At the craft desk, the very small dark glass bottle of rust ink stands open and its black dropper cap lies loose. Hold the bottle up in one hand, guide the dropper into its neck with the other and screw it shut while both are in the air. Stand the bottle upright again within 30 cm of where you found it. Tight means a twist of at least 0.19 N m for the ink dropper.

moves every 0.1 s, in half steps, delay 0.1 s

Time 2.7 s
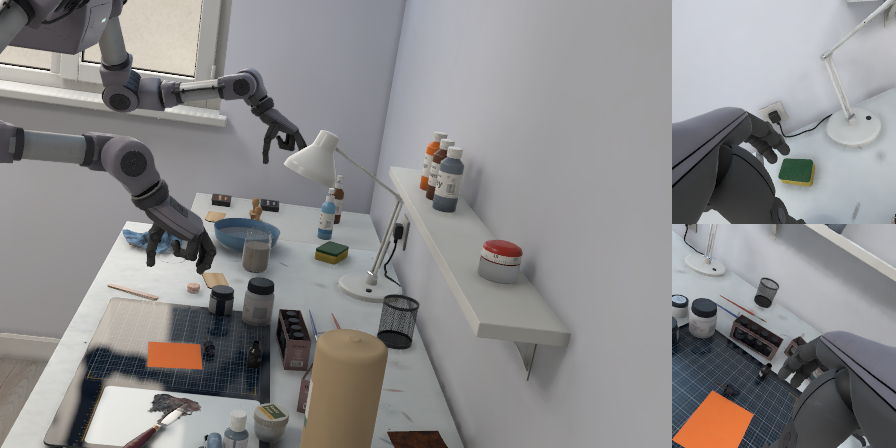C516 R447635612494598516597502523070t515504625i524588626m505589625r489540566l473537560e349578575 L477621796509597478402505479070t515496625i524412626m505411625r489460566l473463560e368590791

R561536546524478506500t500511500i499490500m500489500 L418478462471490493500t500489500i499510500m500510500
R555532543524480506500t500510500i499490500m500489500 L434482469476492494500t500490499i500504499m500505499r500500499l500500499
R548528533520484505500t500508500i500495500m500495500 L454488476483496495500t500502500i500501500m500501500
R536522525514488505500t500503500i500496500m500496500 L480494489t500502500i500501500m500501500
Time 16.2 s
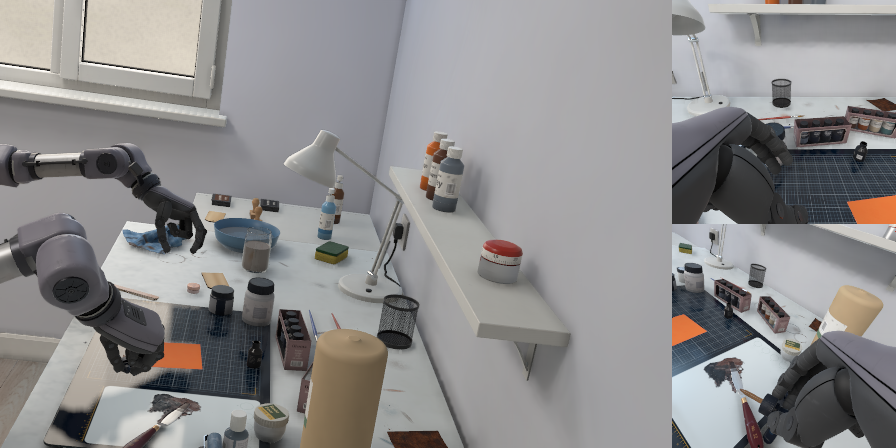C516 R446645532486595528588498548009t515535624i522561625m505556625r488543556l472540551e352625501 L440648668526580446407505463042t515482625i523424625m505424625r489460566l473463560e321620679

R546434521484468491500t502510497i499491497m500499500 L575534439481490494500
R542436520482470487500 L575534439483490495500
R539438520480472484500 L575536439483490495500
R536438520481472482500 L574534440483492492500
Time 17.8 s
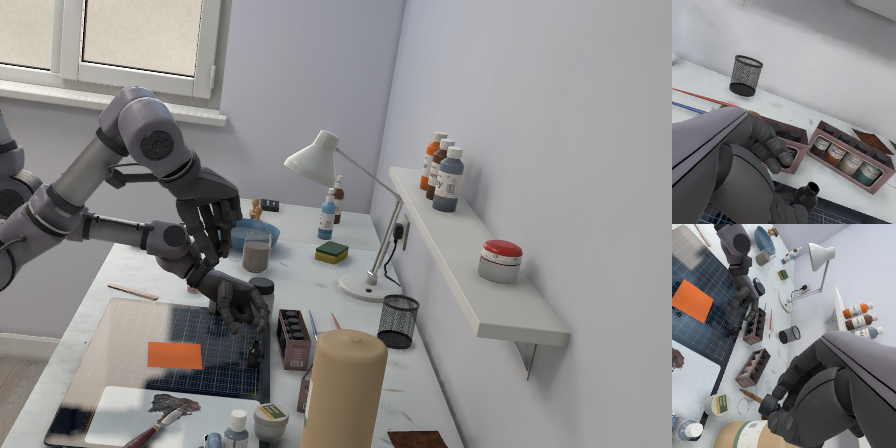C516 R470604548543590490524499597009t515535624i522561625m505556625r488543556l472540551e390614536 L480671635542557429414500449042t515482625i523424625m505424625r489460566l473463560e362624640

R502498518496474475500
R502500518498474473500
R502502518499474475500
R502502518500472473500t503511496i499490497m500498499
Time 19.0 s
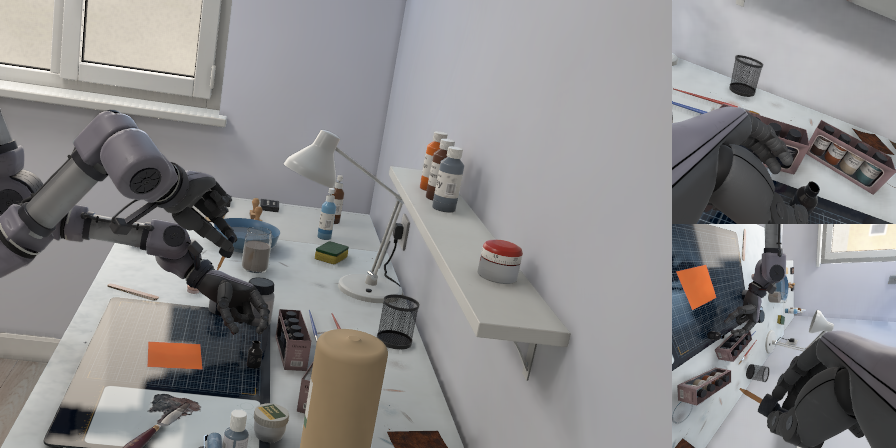C516 R472603558576563516480500598008t515535624i522561625m505556625r488543556l472540551e380620531 L480671635542557429414500449042t515482625i523424625m505424625r489460566l473463560e362624640

L507516490
L515534478500502500500
L520542469
L521540468
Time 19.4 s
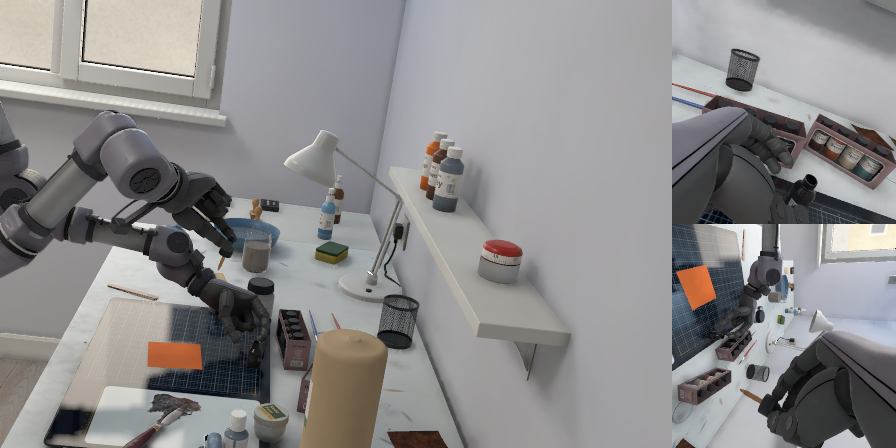C516 R472603558576563516480500598008t515535624i522561625m505556625r488543556l472540551e380620531 L482676632541557429413500450042t515482625i523424625m505424625r489460566l473463560e364623639

L517534472
L513522477
L507512487
hold
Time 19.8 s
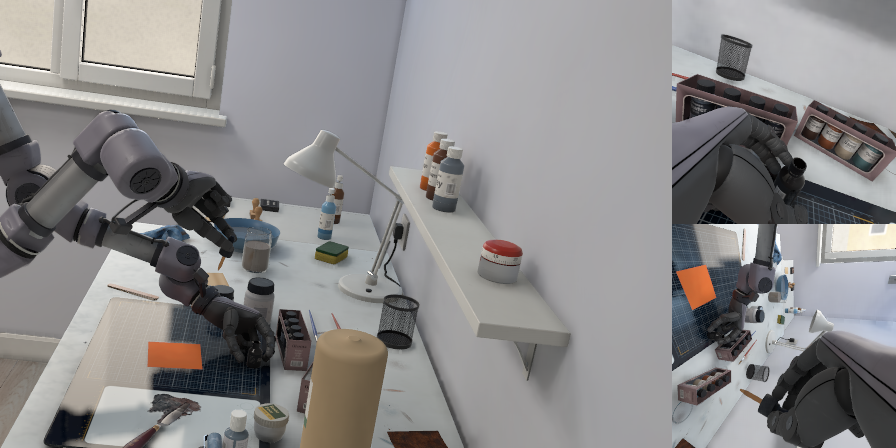C516 R472603558576563516480500598008t515535624i522561625m505556625r488543556l472540551e380620531 L486682626541557429413500450042t515482625i523424625m505424625r489460566l473463560e372619637

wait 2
Lt500497500i500501500m500502500
Lt500494500i500505500m500505500
Lm500505500
Lt500495500i500505500m500505500
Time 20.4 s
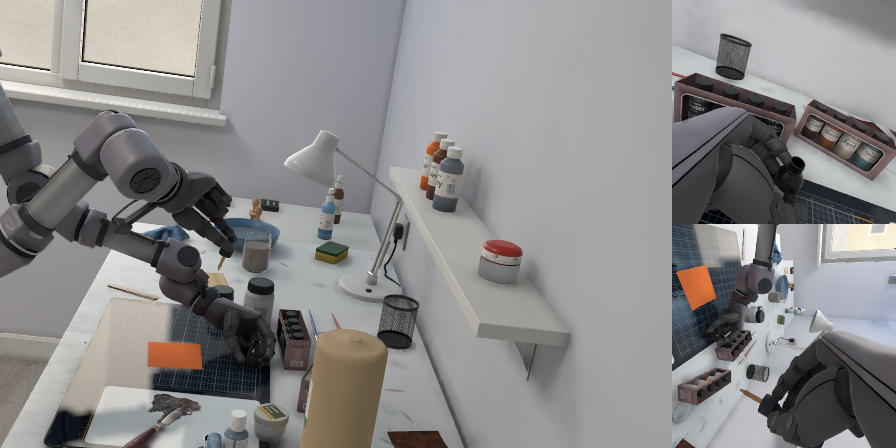C516 R472603558576563516480499598008t515535624i522561625m505556625r488543556l472540551e380620531 L486682626541557429413500450038t515479625i523426625m505426625r489460566l473463560e372619637

Lt500495500i500505500m500505500
Lt500495500i500505500m500505500
Lt500495500i500505500m500505500
Lt500498500i500505500m500503500
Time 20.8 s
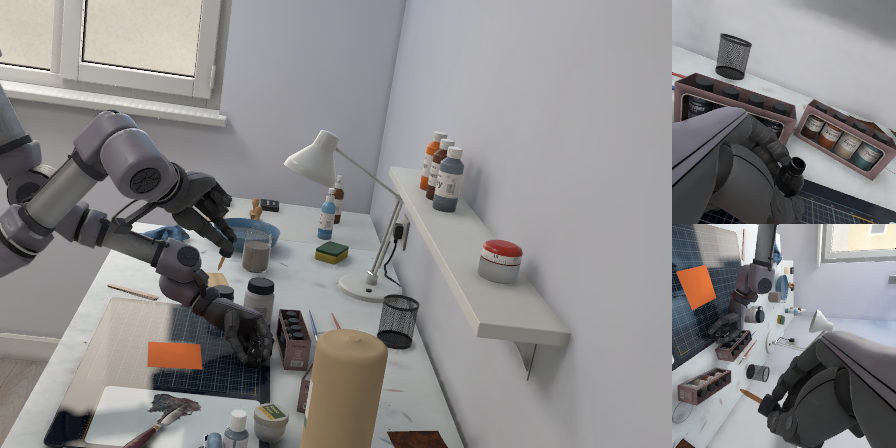C516 R472603558576563516480499598008t515535624i522561625m505556625r488543556l472540551e380620531 L486682626541557429413500450025t515473625i522433625m505433626r489460566l473463560e372619637

Rt501510497m500500501 Lt500500499i500505500m500500499
Lt501492498i500502499m500504498r500500499
Lt502478493i499507497m500510496r500500497l500500498
Rt502511497m500497499 Lt503467487i499513495m500515494
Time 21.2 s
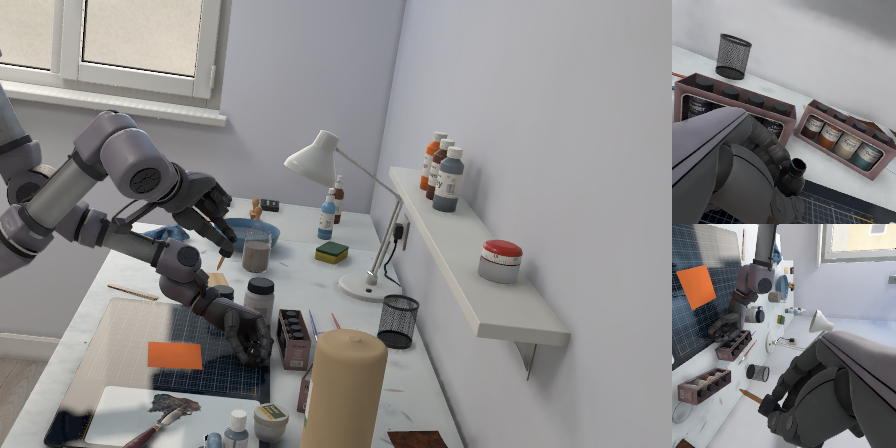C516 R472603558576563516480499598009t515535624i522561625m505557626r488543556l472540551e380620531 L486682626541557429413500450023t515473624i522436626m505434625r489460566l473463560e372619637

R500500500501498499500 L500498500t503470488i499514495m500515494r500500497l500500497
R500500503501494496500 L500482500r500500497
R500502506502490491500 L500462500t503472489l500500498
R500502511505484486500 L501442499500502500500r500500497l500500498
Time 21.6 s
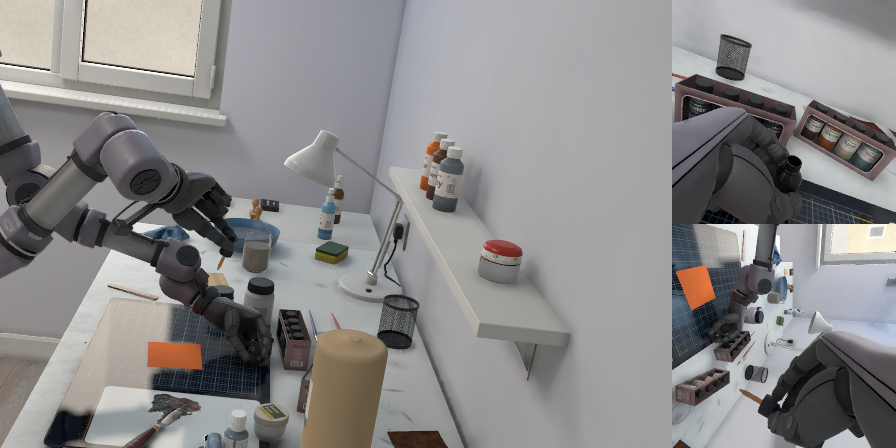C516 R472603558577561518478499598008t515535624i522561625m505556626r488543556l472540551e380620529 L485681626541557429413500450019t515469624i522436625m505434625r489460562l473463557e372620637

R499502513505480483500 L500430494500506500500t504471488i499515495m500517493r500500497l500500498
R498502517508476480500 L497426483500516500500t504466485i499517494m500518492l500500498
R499504521509472478500 L493430475501528499500r500499497l500499498
R499504521509470478500t502512496i499490496 L493438469501536499500l500499498
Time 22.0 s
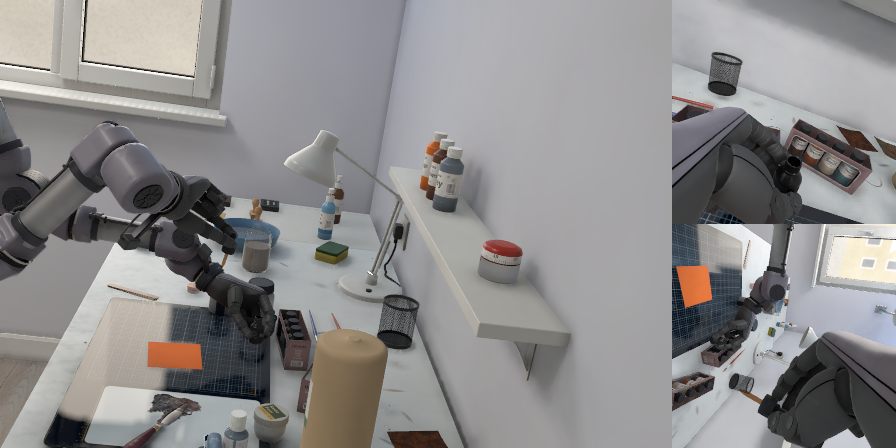C516 R472603562580551531465499593008t515535624i522561625m505556626r488543556l472540551e378621524 L485667624537558427411500455019t515469624i522436625m505434625r489460559l473463554e367622634

R499504521511470480500t502514495i499489496 L493446466501538499500l500499498
R500502524508470483500t502512496i499490497 L492452465500538500500r500499499
R498502526504468487500m500499499 L490452466501540501500
R501500528497466492500 L494448468503540500500r500499499l500499499
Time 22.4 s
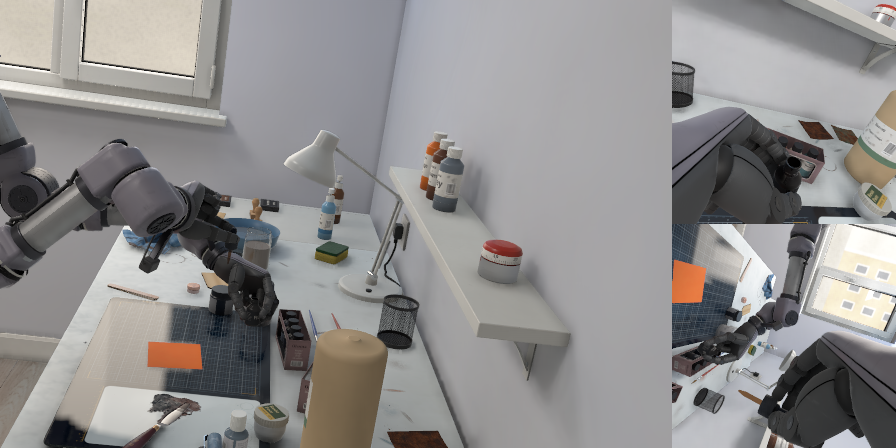C516 R472603567578537551445500584008t514535624i522560625m505556626r488543556l472540551e379620519 L482656617517559421402500479019t514469624i522436625m505434625r488458557l473461552e370620636

R501498528489466498500t503511497 L494450465500538500500
R503496530482468502500 L493452463500540500500
R503498532480470504500t503513496i499489496m500497499 L492452465500540500500
R506506555485478502500t503515495m500496499 L493452466501538501500
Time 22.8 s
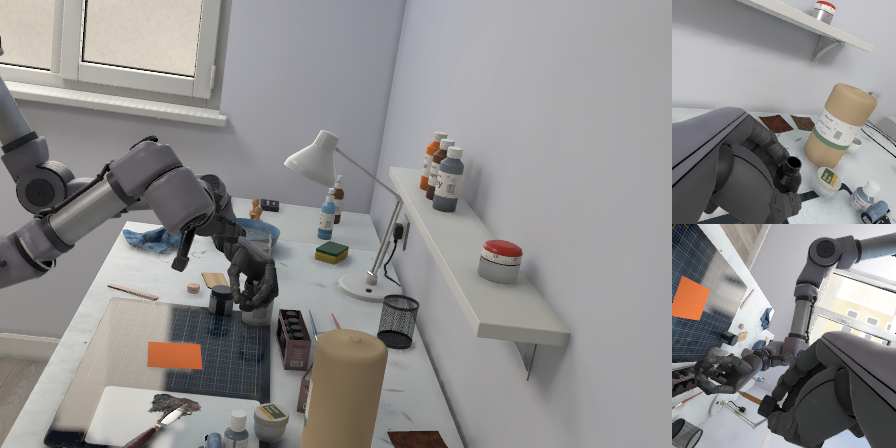C516 R471603574564539566426507567008t515535624i522560625m505556625r488543556l472540551e388615523 L479645609494560420400500508019t514469624i522436625m505434625r488457556l472461551e378616638

R509516579489486500500t502513496m500498499 L492454465501536501500
R510518583492494500500t502515495i499489496m500497499 L493456469501534499500
R510516572493498499500t503517494i499488495m500497498 L493462472501530499500
R509512555 L495470476500522500500
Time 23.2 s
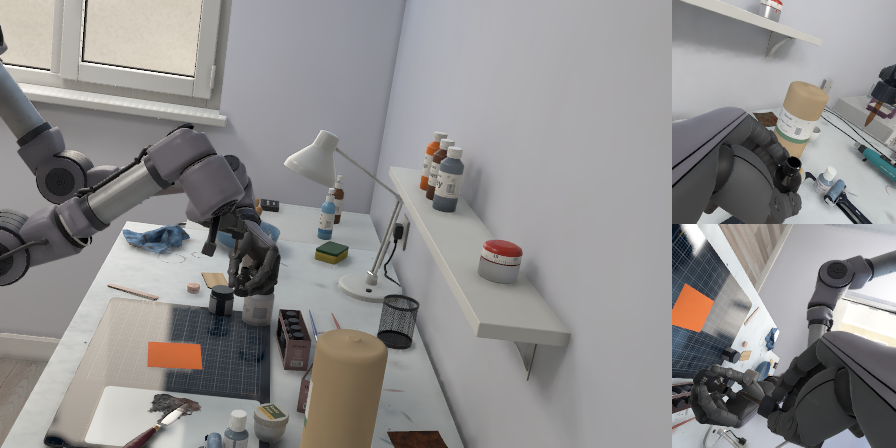C516 R473606589556545570419512557008t515535624i522560625m505555625r488543556l472540551e394610540 L477635603473561425406500534019t514469624i522436625m505434625r488457556l472460551e387609637

R506510541499502499500t503518494i499487496m500495498 L494478483500516500500
R502506521t503512496i499490497m500498500 L497488492500510500500
R500502506
hold
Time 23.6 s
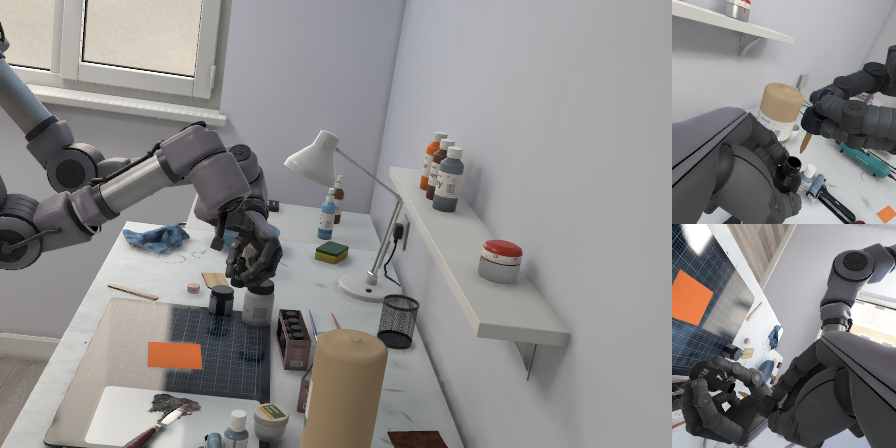C516 R474608598556546569419514557007t514535624i522560625m505555625r488543556l472540551e394608549 L475631599464561429411501545019t514469624i522436625m505434625r488457556l472460551e391605636

hold
hold
hold
R500504500503500500500 L500500500503500500500
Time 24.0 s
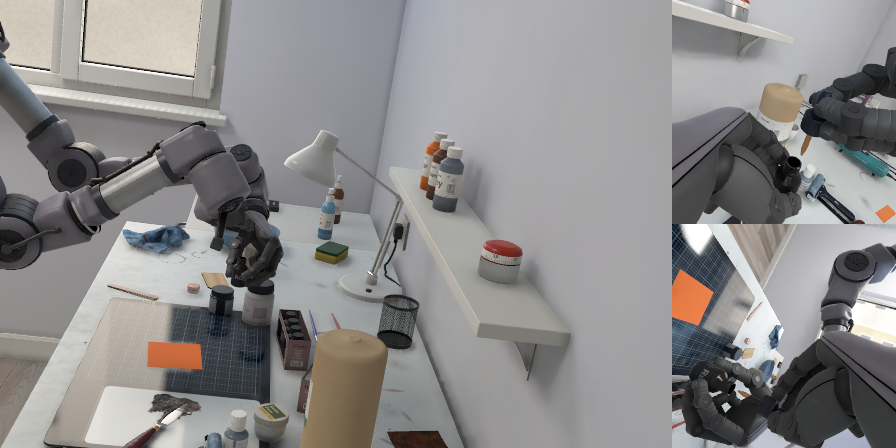C516 R474608598557546569419514557008t515535624i522560625m505555626r488543556l472540551e394608550 L476631599464561429411500546019t514469624i522436625m505434625r488457556l472460551e391605636

R501510499507500498500 L500500500507500498500
R501514499510500498500 L500500500507498498500
R501516499508500500500 L501500501507498498500
R500520500506500500500 L501498501504500498500
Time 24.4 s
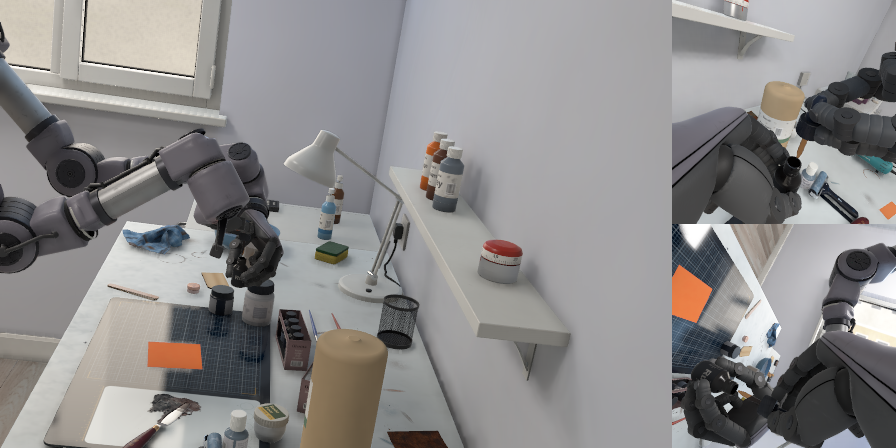C516 R474610598557542571419512558008t515535624i522560625m505555626r488543556l472540551e393610548 L476631599465564431411500545019t514469624i522436625m505434625r488457556l472460551e391605635

R500524500
R500528500
R500524500
R500514500
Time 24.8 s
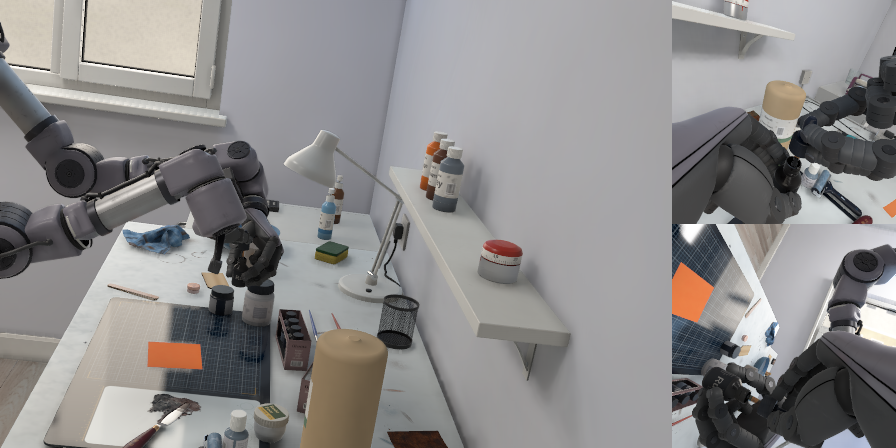C516 R474615598557540572419511558008t515535624i522560625m505555626r488543556l472540551e391611546 L476631599465565433411499545019t514469624i522436625m505434625r488457556l472460551e391605635

hold
hold
hold
hold
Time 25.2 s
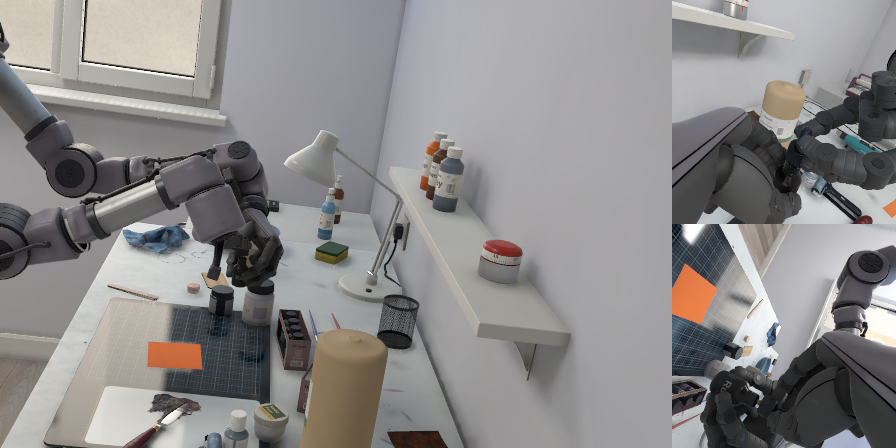C516 R474617598557540572419511558008t515535624i522560625m505555626r488543556l472540551e391612546 L476631599465565433411499545019t514469624i522436625m505434625r488457556l472460551e391605635

hold
R501498501
hold
hold
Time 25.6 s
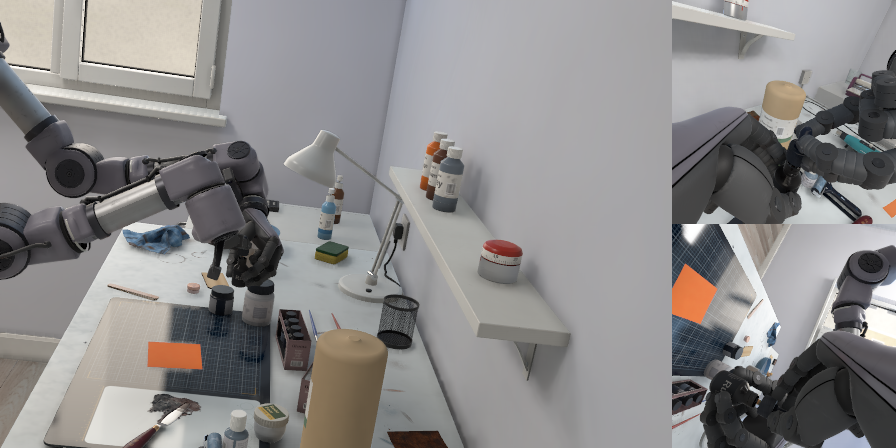C516 R474616598557540572419511558008t515535624i522560625m505555626r488543556l472540551e391611546 L476631599465565433411499545019t514469624i522436625m505434625r488457556l472460551e391605635

hold
R500502500499500501500
R501502501497500503500
R501500501496500504500
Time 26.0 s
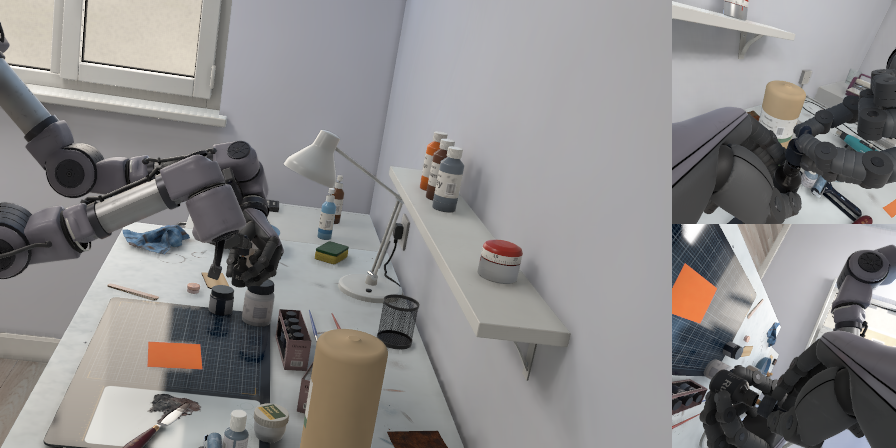C516 R474617598557541571419511558008t515535624i522560625m505555626r488543556l472540551e391611546 L476631599465565433411499545019t514469624i522436625m505434625r488457556l472460551e391605635

R501500501494500503500
R501500501494500503500
R501500501493500505500
R501500501495500506500
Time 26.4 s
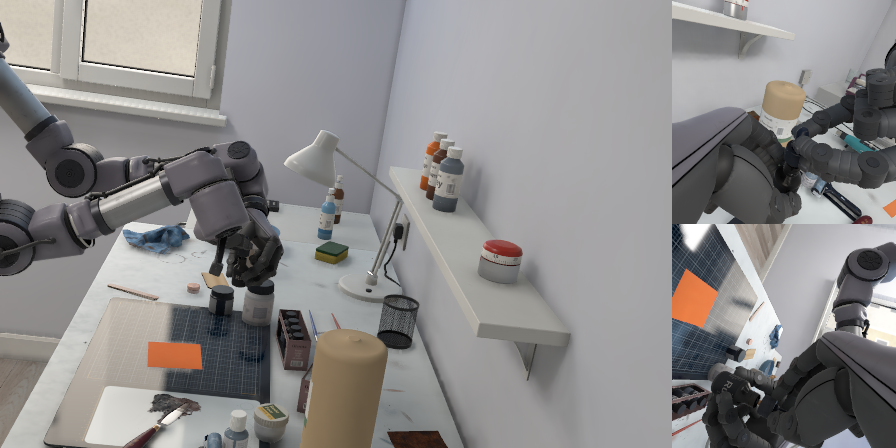C516 R475617598556545570419511558008t515535624i522560625m505555626r488543556l472540551e392610548 L476631599465565433411499545019t514469624i522436625m505434625r488457556l472460551e391605635

R503502503496502504500
R501502501494502503500
R501500501493500505500
R501500501493500505500
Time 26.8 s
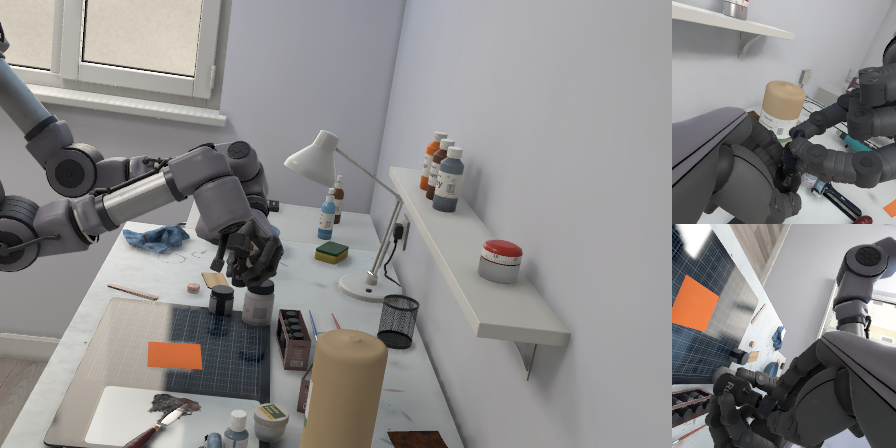C516 R475617598554550567419510558008t515535624i522560625m505555626r488543556l472540551e394608550 L476631599465565433411499545019t514469624i522436625m505434625r488457556l472460551e391605635

R503500503494500503500
R500502503497500503500
R501506501
R499508499499500501500
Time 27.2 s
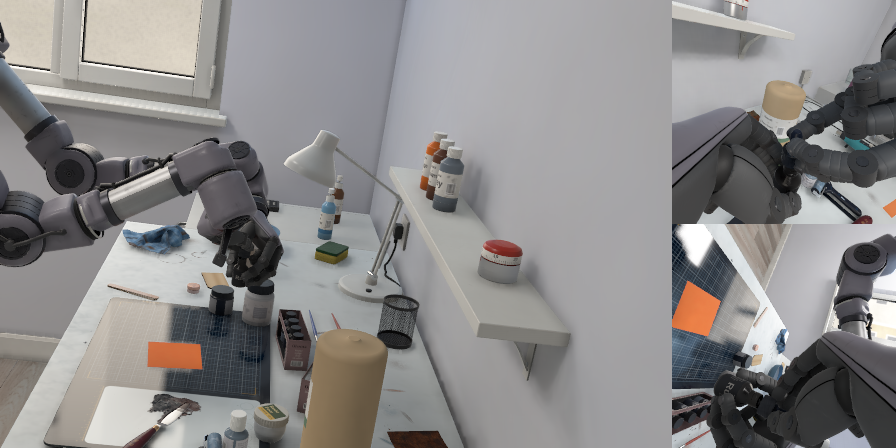C516 R475617599553553566419510557008t515535624i522560625m505555626r488543556l472540551e394607550 L476631599465565433411499545019t514469624i522436625m505434625r488457556l472460551e391605635

R500506497
R498504496501500499500 L500500500
R497504494504500496500
R496506496510500493500
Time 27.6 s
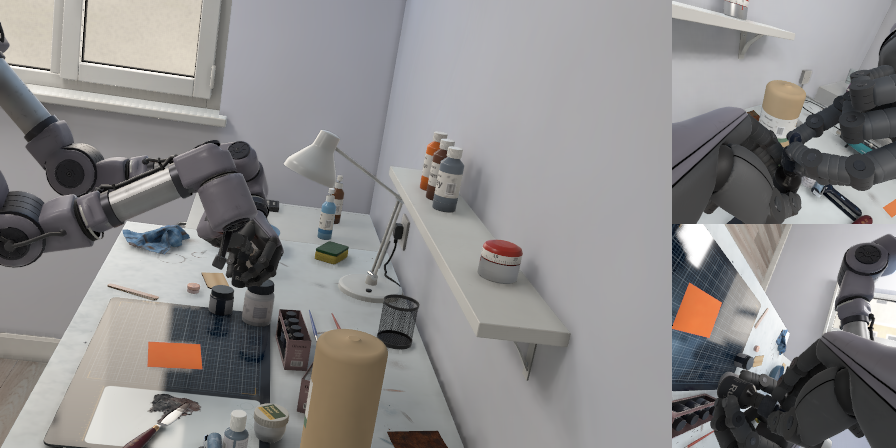C516 R475619598553553566419510557007t515535624i522560625m505555626r488543556l472540551e394608550 L476631599465565433411499545019t514469624i522436625m505434625r488457556l472460551e391605635

R497510497515500489500t503513496m500497498
R497514497515500489500t503515496i499489496m500496498
R499510499511500491500t502512497i499490497m500498499
R499508499507500493500
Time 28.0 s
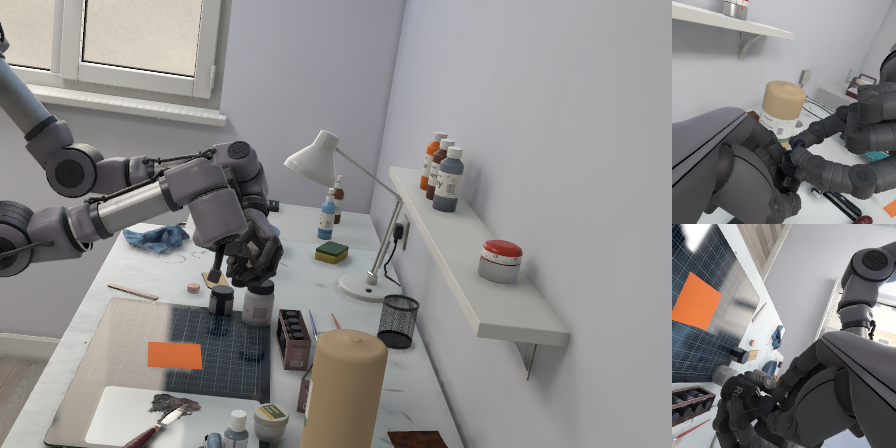C516 R475620598556544570419510558007t515535624i522560625m505555625r488543556l472540551e391611547 L476631599465565433411499545019t514469624i522436625m505434625r488457556l472460551e391605634

Rt503514495i499489496m500497498
Rt504516495i499488496m500496498
Rt504518493i499487495m500495497
Rt504517494
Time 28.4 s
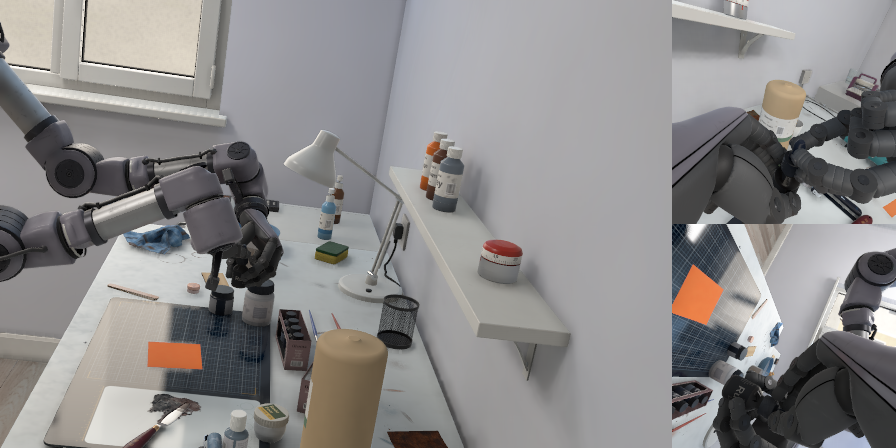C516 R474621597558540571420511559007t514535624i522560626m505555625r488543556l472540551e389613546 L476631599465565433411499545019t514469624i522436625m505434625r488457556l472460551e391605635

Rt502509498i500494498m500498499
Rt500499500i500500501m500500501
Ri500501500m500501500
Rt500499500m500501500
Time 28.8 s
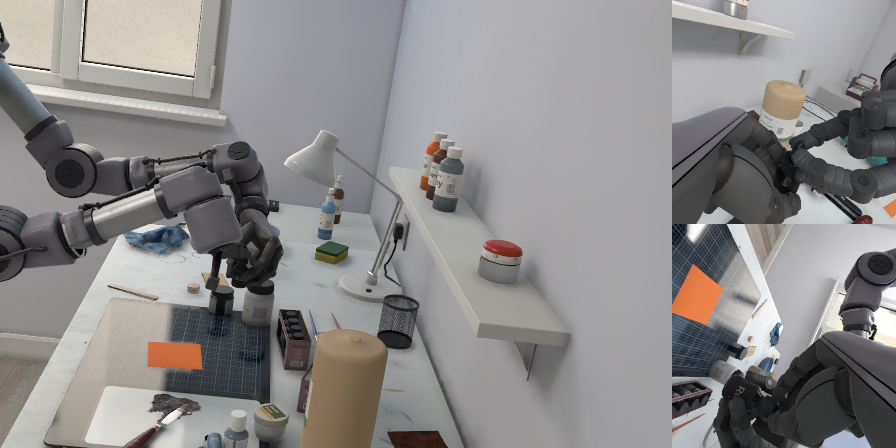C516 R474621597558540571420511559008t514535625i522561626m505555626r488543556l472540551e389613546 L476631599465565433411499545019t513469624i522436625m505434625r488457556l472460551e391605635

Ri500501499m500501499
Rt501499500m500502500
Rt501495500i500505500m500505500
Rt502492500i501507500m500510500r500498505l500499504
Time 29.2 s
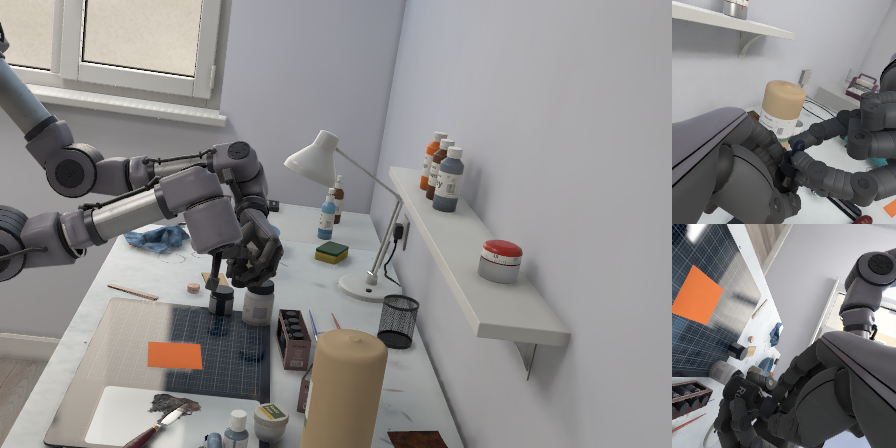C516 R474621597558540571420511559011t513533625i522562625m505557625r488543556l472540551e389613546 L476631599465565433411499545019t513469624i522436625m505434625r488457556l472460551e391605634

Rt502491500i500505500r500497506
R501500501t502495500i500501500r500497507l500499504
Rt501500500r500499506l500499504
Rt500502500l500499504
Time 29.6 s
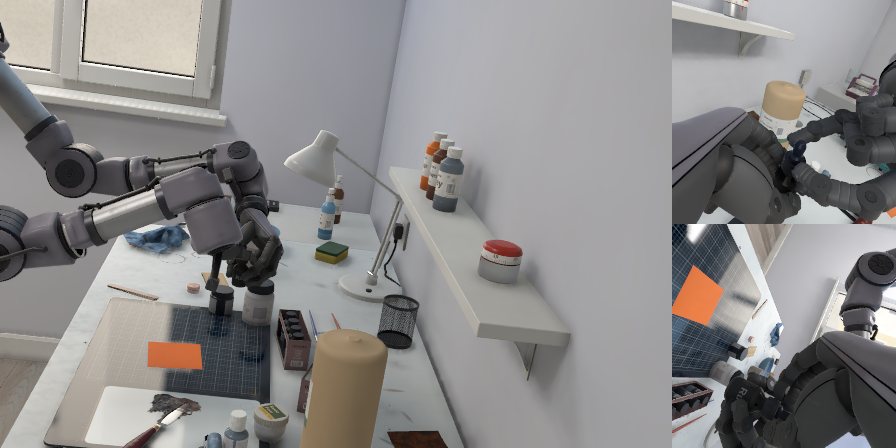C516 R474621598558540571420511559027t515525625i522568625m505566625r489540562l473539555e390612546 L476631599465565432411499545019t513469624i522436625m505434625r488457556l472460551e391605634

hold
hold
hold
Rl500500501
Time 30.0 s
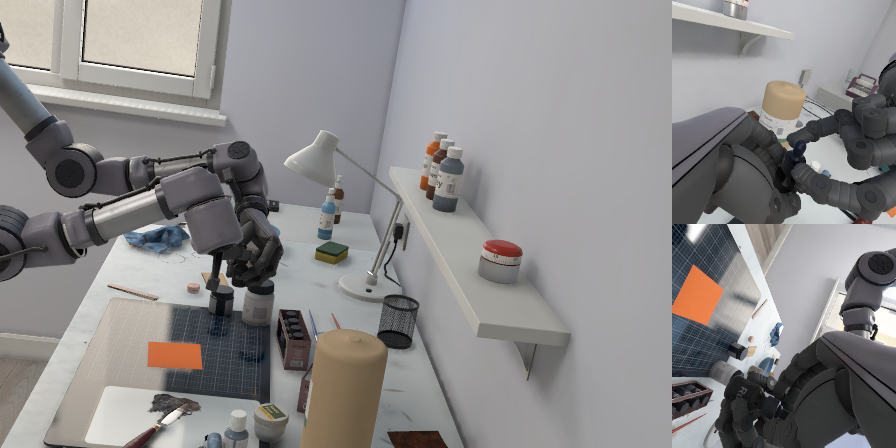C516 R475621598558540571420511559025t515527625i522567625m505567625r489540565l473538559e390612546 L476631599465565433411499545019t513469624i522436625m505434625r488457556l472460551e391605635

R499498501496502504500
R500498503490504510500 L499500501500504500500
R500496506485502516500 L499500504500506500500
R502496507481500523500 L500500506499508499500
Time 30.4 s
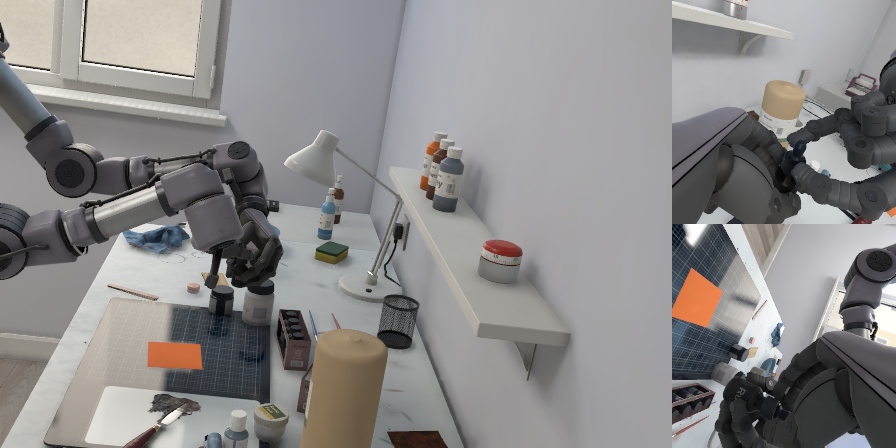C516 R474621598557544569420510559025t515527625i522567625m505567625r489540566l473538560e390612547 L476631599465565433411499546019t513469624i522436625m505434625r488457556l472460551e391605635

R505494507481500529500 L499500504500508500500
R505496507483500530500 L499500504500508500500
R503496506484498529500 L499500504500508500500
R502498507486498530500 L499500504500508500500
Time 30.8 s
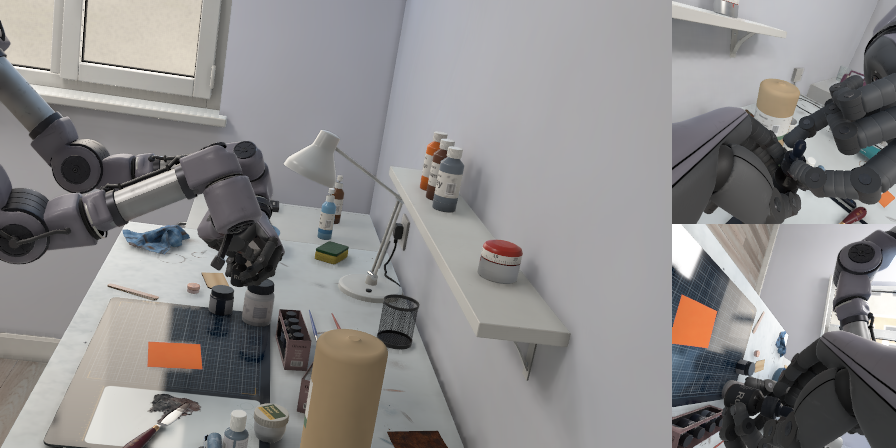C516 R475621599546563562419502559025t515527625i522567625m505567625r489540566l473538560e396605551 L475631600461565435414500551019t513469624i522436625m505434625r488457556l472460551e393603636

R502498507484502532500 L499500504500508500500
R502500507483506530500 L499500504500508500500
R502500507481508529500 L499500504500508500500
R502500507480510528500 L499500504500508500500
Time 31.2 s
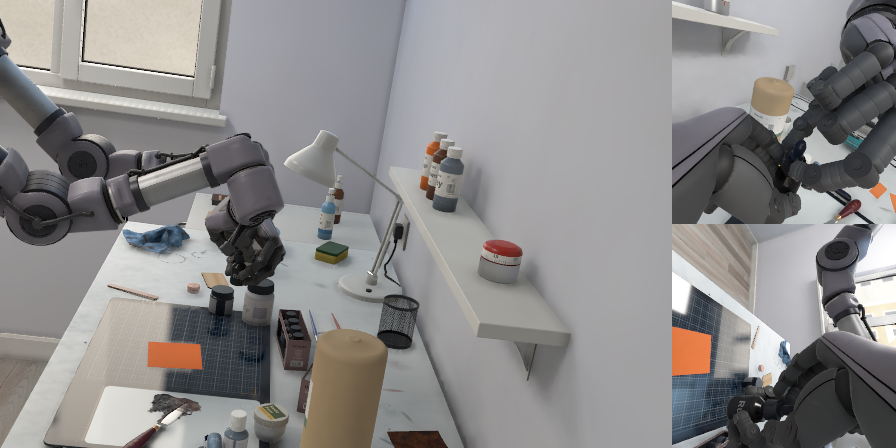C516 R474621600531578554421490560025t515527625i522567625m505567625r489540566l473538560e403597553 L475631601457565437417500556019t513469624i522436625m505434625r488457556l472460551e396600637

R502502507481510526500 L499500504500508500500
R502502507481510526500 L499500504500508500500
R502502507484508526500 L499500504500508500500
R502502507485508525500 L499498504500508500500
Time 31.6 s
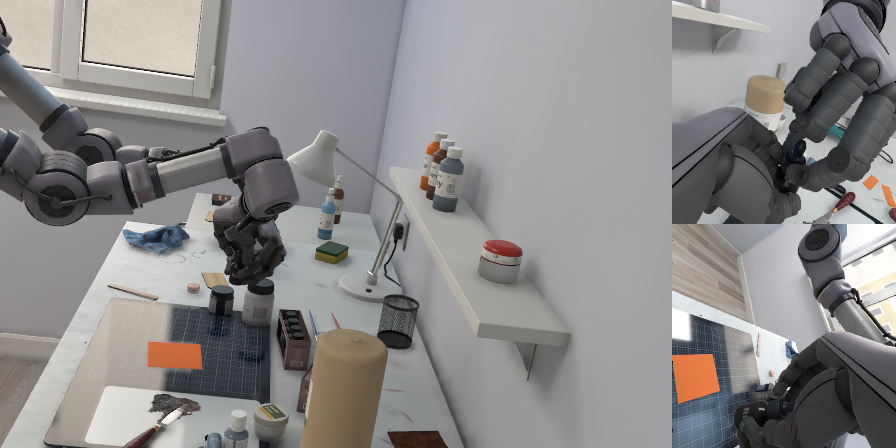C516 R474622601517590540428484567025t515527625i522567625m505567625r489540566l473538560e408590556 L474631602454565440421500561019t513469624i522436625m505434625r488457556l472460551e398597638

R502504504489506517500
hold
R499502501499500501500
hold
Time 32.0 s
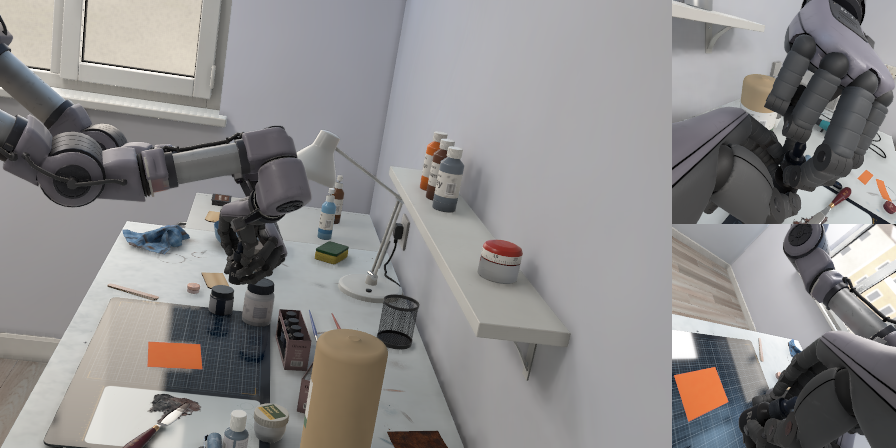C516 R474623602506594532433480571024t515528624i522567625m505567625r489540566l473538560e412583557 L474631603451565442423500564019t513469624i522436625m505434625r488457556l472460551e400595639

R500500500 L501498501
Rt500503500i500496500m500497500 Lt506462481i498519493m500521491l500499500
Rt500504500i499494500m500495500 Lt507461481i498520493
Rt500504500m500495500
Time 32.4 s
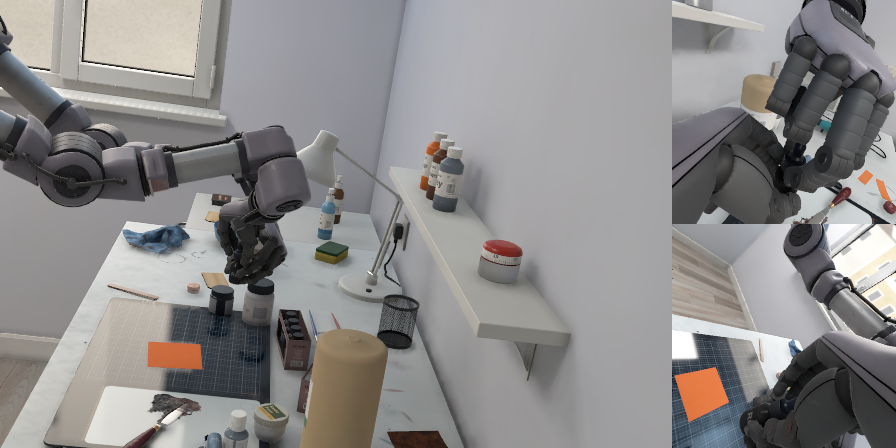C516 R474623602506594532433480571021t515529624i522565626m505565625r489540566l473538560e412583557 L474631603451565442423500564019t514469624i522436625m505434625r488457556l472460551e400595639

Rt500504500i500496500m500495500 Lm500522490
Rt501512497i500494498m500495498r500500499l500500499
Rt502524490i499489495m500489494r500500497l500500497
Rt503527489i499488495m500488494
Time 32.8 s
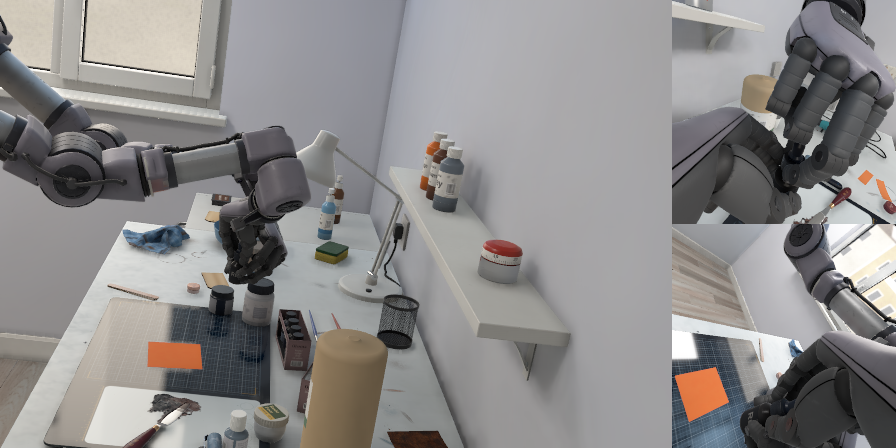C516 R474623602506594532433480571015t515532625i522560625m505562626r489540565l473538560e412583557 L474631603451565442423500564019t514469624i522437625m505435625r488457556l472460551e400595639

Rt502521491i499491496m500489494r500500497
R508500500500506500500t503522491i499489496m500487494r500500497l500500498 L507502498500494500500t506460480m500521490
R522500496500518500500t502522492i499489497l500500498 L520502496500482500500
R534498493500528500500r500500497l500500498 L531500493500472500500
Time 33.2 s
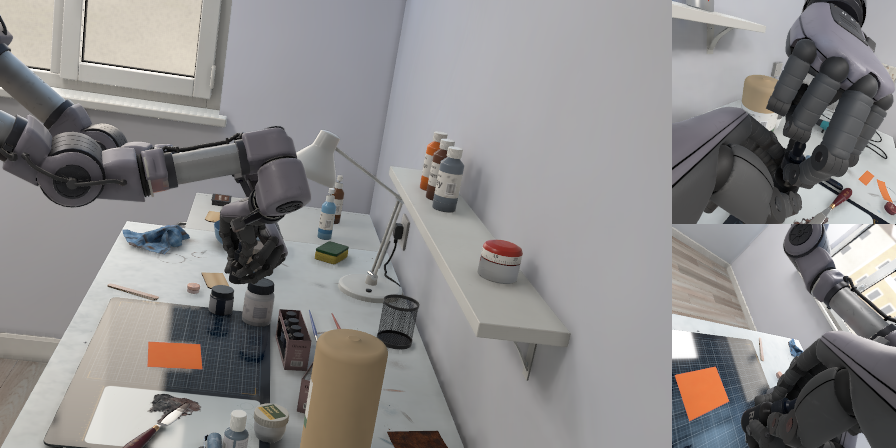C516 R474623602507595532434480573012t515534623i522559624m505562625r489540562l473538557e412583557 L475631603452565441422500562019t514469624i522437625m505435625r488457556l472460551e400595639

R539498490500532500500m500487495r500501497l500500498 L536500490500468500500
R542500490500534500500t502520492i499491496m500488495l500501498 L541502488500464500500
R545500490500536500500t502517494i499492497m500490496r500501498l500501498 L541502488501462499500
R544502491501536499500t502512496i500495498m500492497r500501498l500501498 L539502490501462499500
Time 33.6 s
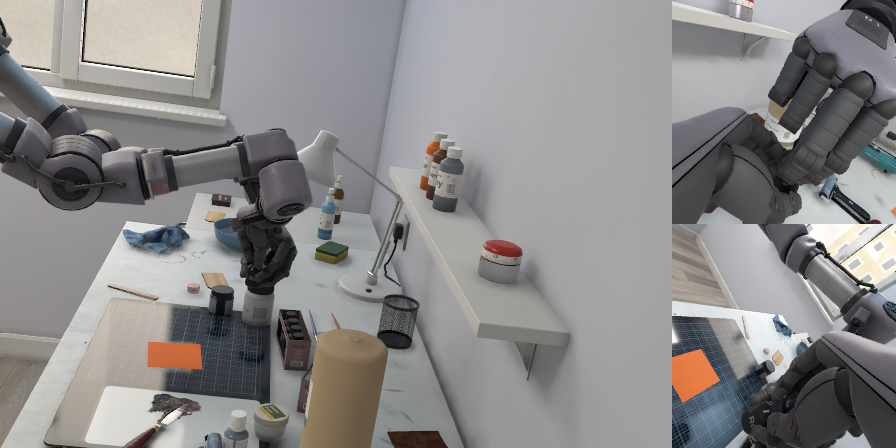C516 R483623600513595529452480585012t515534624i521559625m505562625r488541558l473538554e413584554 L483631601467565432410499543018t514469624i522436625m505435625r488457556l472460551e397598637

R544500491501536499500t501509497i500496499m500493497l500501498 L541502488500462500500
R545500490501536499500r500501499 L541502488500462500500
R545500490500536500500r500502499l500501499 L541500488500462500500t505461481i498521492
R545500490500536500500t501511497i500494498 L541500488500462500500
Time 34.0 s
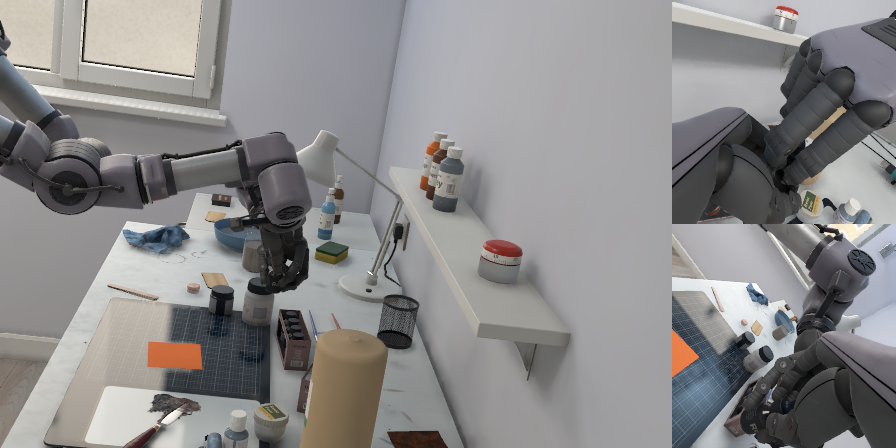C516 R492623598521595525476480595013t515533624i522560625m505562625r488542556l472540551e413585552 L492631599486565426402499517019t514469624i522436625m505434625r488457556l472460551e394601632

R544500491499536499500t501512497m500492497 L541500488501462499500
R546500491500536497500 L542502487501462499500
R544502491501536499500t500513496 L540502486500462500500
R542500493500534500500 L538500489499464499500
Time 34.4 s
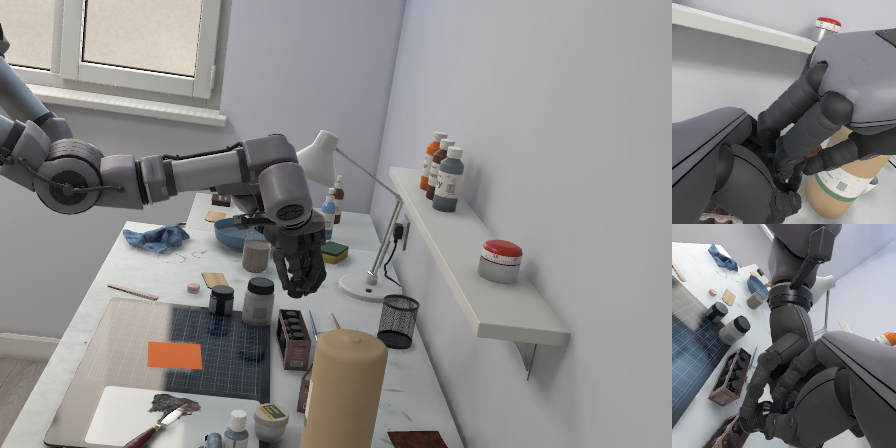C516 R502623595526595519502480598013t516533624i522560625m505562625r488543555l472540551e413584553 L502631596507565425401499490019t514469624i522436626m505434625r488457556l472460551e393601624

R539500493499532499500t500512496 L535500489500466497500
R530500495500524497500t501511497 L527500492501476499500
Ri500495499m500493497 L511500494500488500500
hold
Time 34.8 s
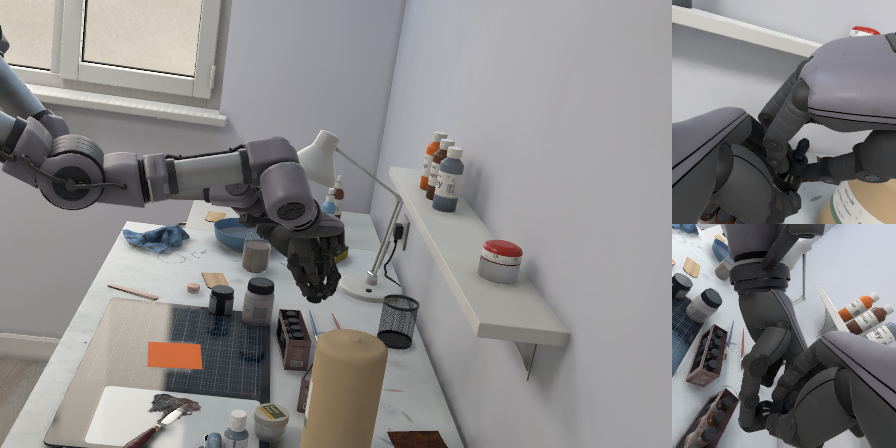C516 R510623593530595512524480595013t515533624i522560625m505562625r488543555l472540551e413583553 L510631594524565428405500468019t514469624i522436626m505434625r488457556l472460551e394599618

hold
Rt500513496i500494498m500492496
Rt500506498i500497499m500496498
Rt501500500i500501500m500500501
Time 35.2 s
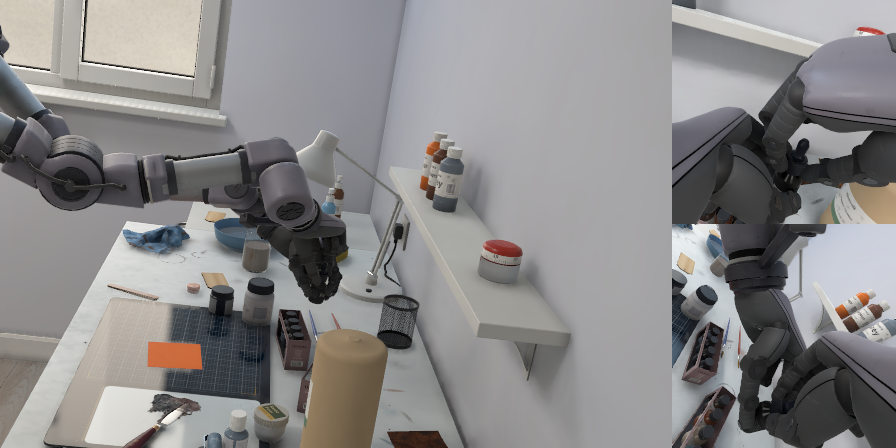C516 R510623593531594512525480595013t516533624i522560625m505562625r488543555l472540551e413583554 L511631594525565428406499466019t514469624i522436626m505434625r488457556l472460551e394598618

Rt500499500m500501500
Ri500501500m500501500
Rt499499500i500501500m500501499
Ri500501500m500502500
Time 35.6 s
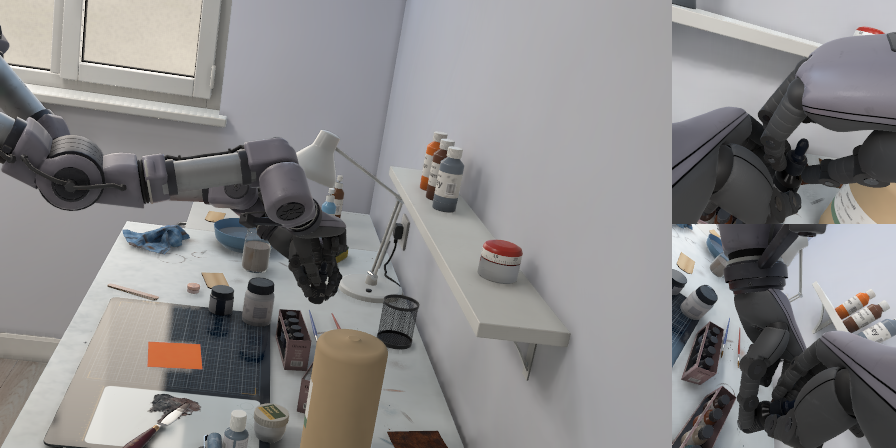C516 R510623593531594512525480595016t516531624i522561625m505563626r488543555l472540551e413583554 L510631594525565428406499466019t514469624i522436626m505434625r488457556l472460551e394599618

Rt499496500i500504500m500505500
Rt499495500i500505500m500505500
Rt500497500m500505500
Rm500505500 L500500500
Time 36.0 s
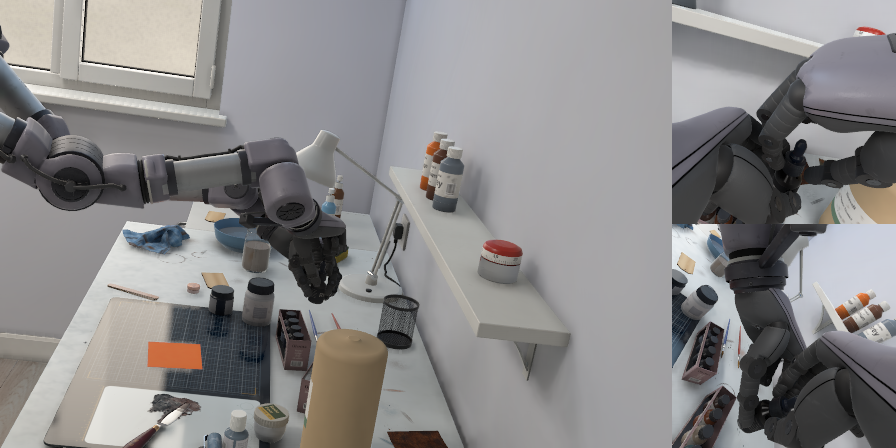C516 R510623593531594512524480595022t515528624i522565625m505566625r488543555l472540551e413583554 L510631594525565428406499466019t514469624i522436625m505434625r488457556l472460551e393599618

Ri500499500
hold
R493498502499494501500m500504501 L493500502501506499500
R479496505499482501500 L480500506501518499500
